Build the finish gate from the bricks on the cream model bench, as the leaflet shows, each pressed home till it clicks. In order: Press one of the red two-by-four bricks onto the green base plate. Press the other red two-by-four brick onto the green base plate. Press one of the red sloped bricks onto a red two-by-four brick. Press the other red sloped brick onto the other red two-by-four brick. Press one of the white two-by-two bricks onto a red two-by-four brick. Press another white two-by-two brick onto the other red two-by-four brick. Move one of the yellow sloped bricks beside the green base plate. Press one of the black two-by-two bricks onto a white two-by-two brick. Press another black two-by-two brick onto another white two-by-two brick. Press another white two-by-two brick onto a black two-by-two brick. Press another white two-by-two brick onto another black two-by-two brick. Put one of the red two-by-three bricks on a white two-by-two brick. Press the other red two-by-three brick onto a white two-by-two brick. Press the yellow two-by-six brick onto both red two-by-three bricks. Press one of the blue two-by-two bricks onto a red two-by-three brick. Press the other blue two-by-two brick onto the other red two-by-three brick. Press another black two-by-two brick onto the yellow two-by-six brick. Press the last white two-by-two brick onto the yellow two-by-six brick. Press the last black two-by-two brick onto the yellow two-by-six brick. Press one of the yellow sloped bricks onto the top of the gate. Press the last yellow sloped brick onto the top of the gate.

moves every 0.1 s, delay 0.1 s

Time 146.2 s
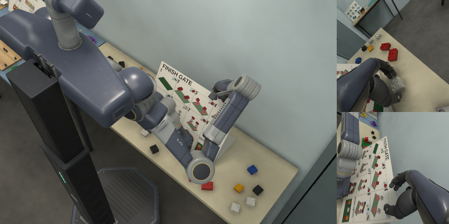C553 R551758451500600500470500595042t515518624i524575625m506575625r490540566l478539559e525752378 L513830436500600500436500576037t515480624i523428625m506428625r490460566l479461560e435767501

L499505500t500497500i500504500m500505500
Lt500497500i500504500m500505500
Lt500497500i500504500m500505500
Lt500501500i500504500
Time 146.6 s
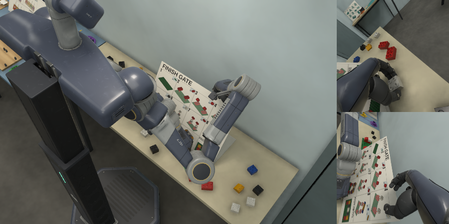C553 R551758451500600500470500595042t515518624i524575625m506575625r490540566l478539559e525752378 L513832436500600500436500576030t515477624i523432625m506432626r490460566l479461560e435767501

L499497500i500505500m500500499
L499493500t501488498i500504499m500506498r500500499l500500499
L499487500t502474493i499508497m500511495r500500497l500500497
L498481501t504466488i498513495m499515493
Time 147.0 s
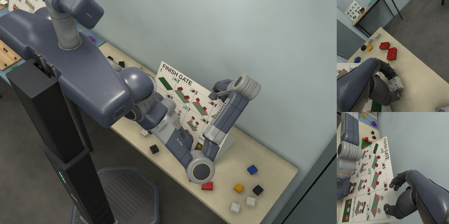C553 R551758451499600500470500595042t515518624i524575625m506575625r490540566l478539559e525752378 L513829436500600500436500576027t515476624i524434625m506434625r490460564l479461558e435767502

L493480508499499500500t503469489m499516493r500500497l501500497
L489481516499498499500t503469489i498515495r500500497
L484478524499498498500l501499498
L480473530499499499500r500500497l500500498e470507515
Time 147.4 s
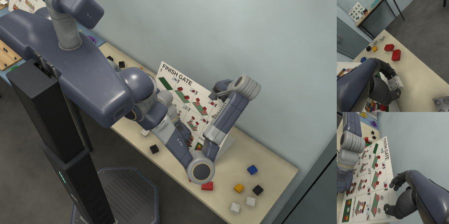C553 R551758451499600500470500595042t515518624i524575625m506575625r490540566l478539559e525752378 L510821441501600499434502575026t515475624i523434625m506435625r490460561l479461555e430768505

L477470533499499499500e469506514
L476470534499498499500r500499497l500500498
L476471535499499500500
L475471536499499500500
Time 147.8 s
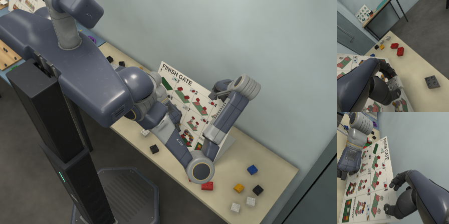C553 R551758451499600500470500595042t515518624i524575625m506575625r490540566l478539559e525752378 L500808456504600497432505573026t515475624i523434625m506435625r490460558l479460553e415772509

L475472537499499499500r499499499l500499499
L473474537499499499500
L472475537499499500500
L471477537499499500500t502469489r500499499l500499499e478502496
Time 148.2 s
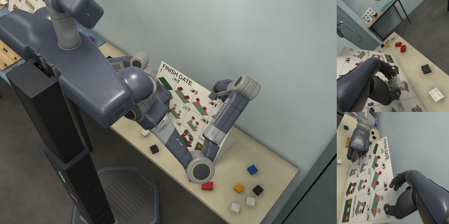C553 R551758451499600500470500595042t515518624i524575625m506575625r490540566l478539559e525752378 L488794474507600495430509571026t515475624i523434625m506435625r490459557l478459552e398775506

L469482538499498500500e477502492
L468486539499498500500e479502489
L470488541e484500497
L473491543500500501500e488496510
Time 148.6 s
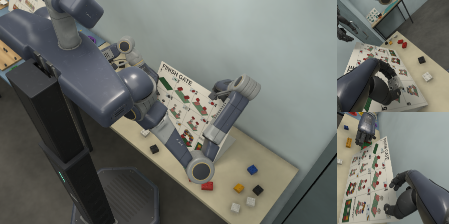C553 R551758451500600500470500595042t515518624i524575625m506575625r490540566l478539559e525752378 L475787491508599493429511569026t515475624i523434625m506435625r490458556l478458551e389776502

L480495547501499502500
L487499549502499503500
L495508548502499503500
L500518545502499502500
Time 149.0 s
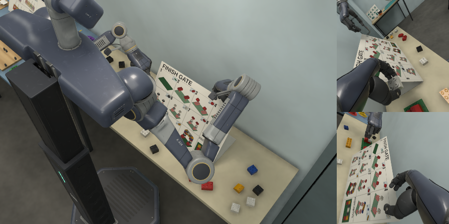C553 R551758451500600500470500595042t515518624i524575625m506575625r490540566l478539559e525752378 L469787510506600495427507568026t515475624i523434625m506435625r490458556l478458551e386774509

L503530537502499502500
L504540527502499502500
L504546518502499502500
L503546511502499501500e501502495
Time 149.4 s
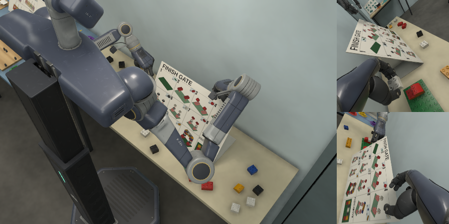C553 R551758451500600500470500595042t515518624i524575625m506575625r490540566l478539559e525752378 L471804526502600498426503567026t515475624i523434625m506435625r490458556l478458551e387771514

L501541505502498501500e500503494
L499534502
L499525501501499501500
L500516500
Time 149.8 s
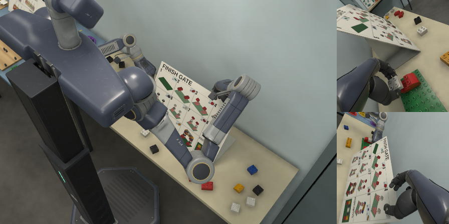C553 R551758451500600500470500595042t515518624i524575625m506575625r490540566l478539559e525752378 L471819528500600499425501566026t515475624i523434625m506435625r490458556l478458551e387773511

L499508499501500500500
hold
L499499500
hold
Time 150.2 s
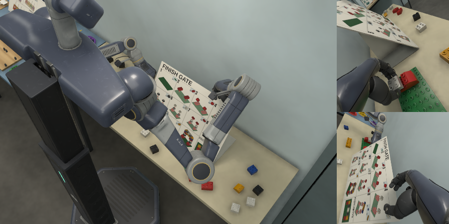C553 R551758451500600500470500595042t515518624i524575625m506575625r490540566l478539559e525752378 L472822528500600500425500566026t515475624i523434625m506435625r490458556l478458551e388773510

hold
L498502498500501501500
L497504496500502501500
L496504496
L497504497
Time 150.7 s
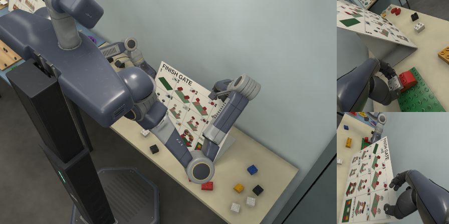C553 R551758451500600500470500595042t515518624i524575625m506575625r490540566l478539559e525752378 L471824527499600500426499567026t515475624i523434625m506435625r490458556l478458551e388773510

L499502497
L501501497
L499500499
L497500502
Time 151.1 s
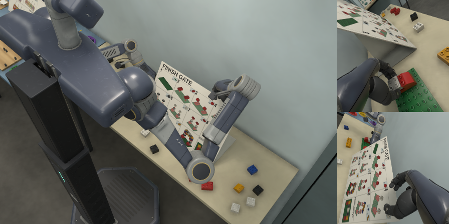C553 R551758451500600500470500595042t515518624i524575625m506575625r490540566l478539559e525752378 L471824526499600500426499567026t515475624i523434625m506434625r490458556l478458551e388774509

L498500500
L501500498
L499500499
L497500501
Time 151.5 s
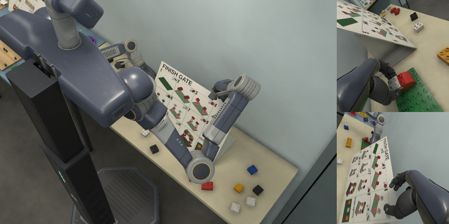C553 R551758451500600500470500595042t515518624i524575625m506575625r490540566l478539559e525752378 L471825526499600500426499567026t515475624i523434625m506434625r490458556l478458551e388774509

hold
L499501500
L500505500
L500508500
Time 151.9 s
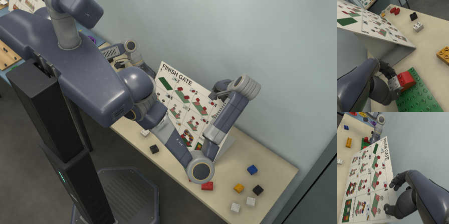C553 R551758451500600500470500595042t515518624i524575625m506575625r490540566l478539559e525752378 L471825526499600500426499567026t515475624i523434625m506435625r490458556l478458551e388774509

L499508500
hold
hold
L499508500
L499510500t502476492i499510497m500512495r500499500
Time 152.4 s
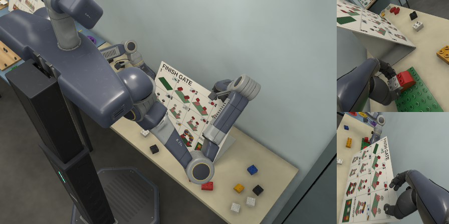C553 R550758451500600500470500595042t515518624i524575625m506575625r490540566l478539559e525752378 L471826526499600500426499567025t515475624i523435625m506435624r490458556l478458551e388774509

L499506500t500491498i500503499m500504499
L499501500t500501500i500499500m500499500r500501500
L499499500t500502500i500498500m500498500r500501500
L499497500t500502500i500497500m500497500
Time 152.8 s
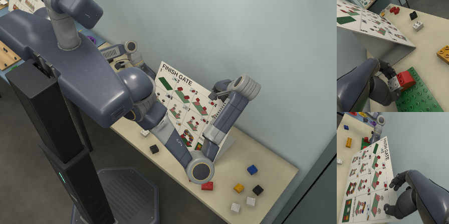C553 R551759451499600500470500595042t515518624i524575625m506575625r490540566l478539559e525752378 L471826526499600500426499567029t515477624i524433625m506434625r490458556l478458551e388774509

L499493500t500503500i500496500m500496500
L498490499t500505500i500493500m500493500r500500503l500501504
L498485499t500503501i500495501m500494501r500501503l500501503
L499481500500499500500i500496501m500496501r500501507l501502506
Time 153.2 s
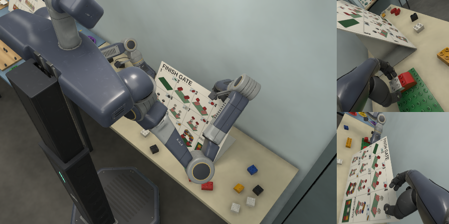C553 R551758451500600500470500595042t515518624i524575625m506575625r490540566l478539559e525752378 L471821526499600500426499567041t515482624i524426625m506426625r490459559l478459554e388774509

L500482503498493501500
L499486506497486502500m500499500l500500503
L498489509497482501500r500500502l500500502e496501495
L498492512497482501500r500500502e496501495
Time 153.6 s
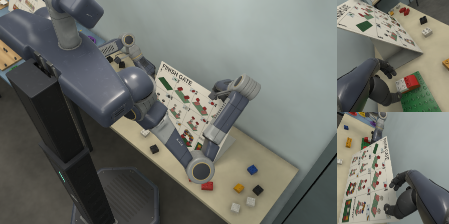C553 R551758451500600500470500595042t515518624i524575625m506575625r490540566l478539559e525752378 L471815528497600497417500556042t515482625i524425626m506425625r490459564l478460558e387774509

L498494513497482501500e499502494
L498495514497482501500r500500501
L497496514497482501500
L496497515497481500500
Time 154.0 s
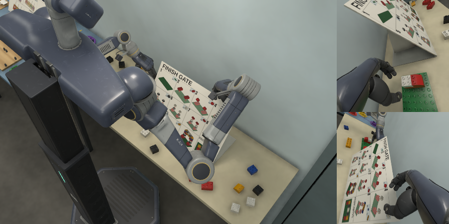C553 R551758451500600500470500595042t515518624i524575625m506575625r490540566l478539559e525752378 L470813535498600491404500527042t515482625i524425626m506424625r490460566l478461559e386775505

L496497514497481500500
L495498513497482500500
L495498513497482500500
L494499512497482499500
